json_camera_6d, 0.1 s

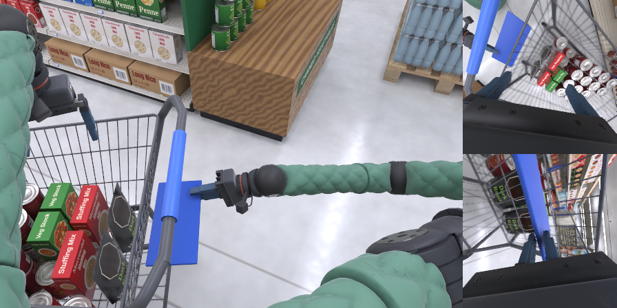R -97 111 957, -96 19 18, -26 -64 -72, 17. L -317 -24 635, 1 67 74, -94 26 -22, 110. Camera 1534, -1 -67 -74
{"right": {"position": [-0.097, 0.111, 0.957], "rotation": [0.019, 0.743, -0.669, -0.265, -0.641, -0.720], "gripper": 0.017}, "left": {"position": [-0.317, -0.024, 0.635], "rotation": [0.338, 0.694, -0.636, -0.941, 0.259, -0.218], "gripper": 0.110}}

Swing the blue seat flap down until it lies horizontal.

{"right": {"position": [-0.091, 0.111, 0.956], "rotation": [0.019, 0.744, -0.668, -0.268, -0.640, -0.720], "gripper": 0.057}, "left": {"position": [-0.317, -0.024, 0.635], "rotation": [0.338, 0.695, -0.635, -0.941, 0.258, -0.219], "gripper": 0.110}}
